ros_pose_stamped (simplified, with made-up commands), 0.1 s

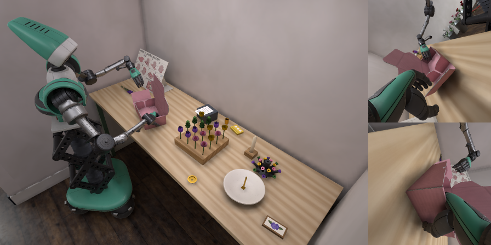R 508 -126 21, 57 11 -81, -10 99 7, 22, tips 15 28 125, 21 65 125, 4 65 125, -13 65 122, -28 67 109. L 495 287 122, 27 -22 -94, 7 98 -20, 50, tips 14 -14 124, 21 -79 125, 4 -80 126, -13 -80 121, -27 -82 110. Base. Camera 202 -1302 1026, 31 70 -64, 91 -41 -1
right_pose: {position: {x: 0.5084, y: -0.1259, z: 0.0211}, orientation: {x: -0.039, y: 0.952, z: 0.047, w: 0.301}}
right_gripper: {position: 0.0220}
right_thumb: {thumb_x: 0.0148, thumb_y: 0.0283, thumb_z: 0.1248}
right_index: {index_x: 0.0214, index_y: 0.0651, index_z: 0.1250}
right_middle: {middle_x: 0.0036, middle_y: 0.0654, middle_z: 0.1249}
right_ring: {ring_x: -0.0130, ring_y: 0.0654, ring_z: 0.1217}
right_little: {little_x: -0.0278, little_y: 0.0675, little_z: 0.1094}
left_pose: {position: {x: 0.4954, y: 0.2866, z: 0.1223}, orientation: {x: 0.020, y: 0.984, z: -0.107, w: 0.140}}
left_gripper: {position: 0.0500}
left_thumb: {thumb_x: 0.0145, thumb_y: -0.0143, thumb_z: 0.1243}
left_index: {index_x: 0.0211, index_y: -0.0790, index_z: 0.1254}
left_middle: {middle_x: 0.0044, middle_y: -0.0796, middle_z: 0.1257}
left_ring: {ring_x: -0.0126, ring_y: -0.0798, ring_z: 0.1212}
left_little: {little_x: -0.0270, little_y: -0.0817, little_z: 0.1096}
base: {forward: 0.0000, left: 0.0000, turn_left: 0.000}

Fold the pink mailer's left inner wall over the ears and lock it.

right_pose: {position: {x: 0.5088, y: -0.1265, z: 0.0109}, orientation: {x: -0.043, y: 0.948, z: 0.048, w: 0.313}}
right_gripper: {position: 0.0207}
right_thumb: {thumb_x: 0.0143, thumb_y: 0.0297, thumb_z: 0.1245}
right_index: {index_x: 0.0210, index_y: 0.0648, index_z: 0.1249}
right_middle: {middle_x: 0.0041, middle_y: 0.0651, middle_z: 0.1248}
right_little: {little_x: -0.0279, little_y: 0.0675, little_z: 0.1093}
left_pose: {position: {x: 0.4975, y: 0.2989, z: 0.0727}, orientation: {x: 0.022, y: 0.982, z: -0.130, w: 0.138}}
left_gripper: {position: 0.0501}
left_thumb: {thumb_x: 0.0146, thumb_y: -0.0138, thumb_z: 0.1245}
left_index: {index_x: 0.0216, index_y: -0.0788, index_z: 0.1254}
left_middle: {middle_x: 0.0044, middle_y: -0.0797, middle_z: 0.1256}
left_ring: {ring_x: -0.0126, ring_y: -0.0797, ring_z: 0.1213}
left_little: {little_x: -0.0270, little_y: -0.0818, little_z: 0.1095}
